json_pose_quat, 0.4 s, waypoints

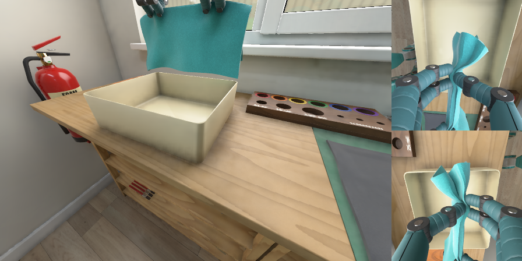R 479 134 262, 1 0 -100, -100 -1 -1, 0, tips 0 4 141, 12 19 145, -12 21 146. L 480 257 262, 0 0 -100, 100 -2 0, 0, tips 0 4 141, 12 -13 145, -12 -12 145. Base. Head 25 35. Camera 188 38 211, 74 35 -57, 42 -91 0
{"right": {"position": [0.479, 0.134, 0.262], "rotation": [0.003, -0.711, 0.704, -0.002], "gripper": 0.000, "thumb": [0.000, 0.004, 0.141], "index": [0.012, 0.019, 0.145], "middle": [-0.012, 0.021, 0.146]}, "left": {"position": [0.480, 0.257, 0.262], "rotation": [0.002, 0.713, 0.701, -0.001], "gripper": 0.000, "thumb": [0.000, 0.004, 0.141], "index": [0.012, -0.013, 0.145], "middle": [-0.012, -0.012, 0.145]}, "base": [0.000, 0.000, 0.000], "head": [0.436, 0.611]}

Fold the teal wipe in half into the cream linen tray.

{"right": {"position": [0.479, 0.133, 0.262], "rotation": [0.003, -0.711, 0.703, -0.002], "thumb": [0.000, 0.024, 0.126], "index": [0.012, -0.001, 0.137], "middle": [-0.012, -0.003, 0.137]}, "left": {"position": [0.480, 0.257, 0.263], "rotation": [0.002, 0.713, 0.702, -0.001], "thumb": [0.000, -0.017, 0.128], "index": [0.012, 0.010, 0.134], "middle": [-0.012, 0.009, 0.135]}, "base": [0.001, 0.033, 0.000], "head": [0.433, 0.611]}
